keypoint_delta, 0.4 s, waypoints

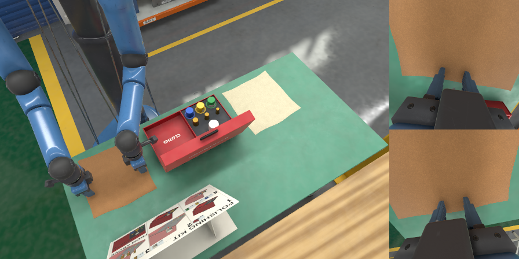R -453 1007 298, 0 100 0, 42 0 -91, 40. L -255 1008 392, 0 100 0, -42 0 91, 40. Base. Camera 1843, -3 88 48, 100 4 0

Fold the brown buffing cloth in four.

R500505500 L500504500 B500500500
